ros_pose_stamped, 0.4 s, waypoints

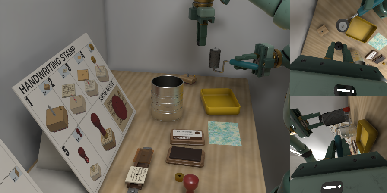R 347 -100 945, 64 77 0, 1 -1 -100, 21. L 474 -60 1015, 1 0 -100, -67 74 -1, 25. Base. Camera -19 1025 1361, 50 -75 -43, -83 -55 -1
right_pose: {position: {x: 0.3470, y: -0.1004, z: 0.9451}, orientation: {x: -0.665, y: 0.236, z: -0.245, w: 0.665}}
right_gripper: {position: 0.0207}
left_pose: {position: {x: 0.4738, y: -0.0603, z: 1.0149}, orientation: {x: -0.361, y: 0.933, z: -0.003, w: 0.002}}
left_gripper: {position: 0.0247}
base: {forward: 0.0000, left: 0.0000, turn_left: 0.000}

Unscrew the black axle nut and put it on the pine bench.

right_pose: {position: {x: 0.3468, y: -0.1005, z: 0.9456}, orientation: {x: -0.665, y: 0.235, z: -0.245, w: 0.665}}
right_gripper: {position: 0.0001}
left_pose: {position: {x: 0.5077, y: -0.0270, z: 0.9833}, orientation: {x: -0.213, y: 0.977, z: -0.001, w: 0.002}}
left_gripper: {position: 0.0000}
base: {forward: 0.0000, left: -0.0001, turn_left: 0.000}
